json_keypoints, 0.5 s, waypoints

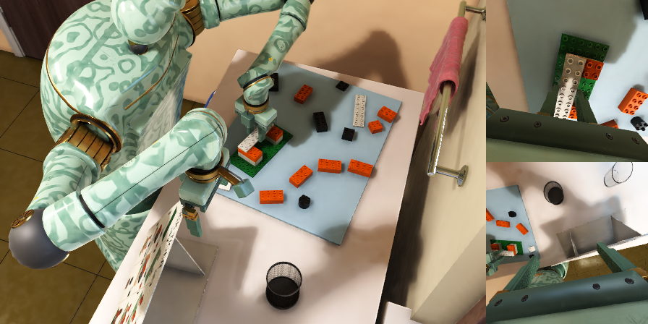R 441 -266 1051, 0 0 -100, 0 -100 0, 110. L 370 147 750, 0 0 -100, 96 -30 0, 31. Base. Camera 701 -678 1868, -24 53 -82, 92 38 -2
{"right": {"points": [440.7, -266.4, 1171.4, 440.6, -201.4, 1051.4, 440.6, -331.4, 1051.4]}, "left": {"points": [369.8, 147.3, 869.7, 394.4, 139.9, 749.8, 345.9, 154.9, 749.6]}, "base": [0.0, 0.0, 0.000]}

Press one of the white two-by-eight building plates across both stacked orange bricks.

{"right": {"points": [442.2, -265.9, 1171.5, 442.1, -200.9, 1051.4, 442.1, -330.9, 1051.5]}, "left": {"points": [371.1, 146.4, 869.2, 401.4, 137.3, 748.9, 338.5, 156.7, 749.5]}, "base": [0.1, -0.1, 0.000]}
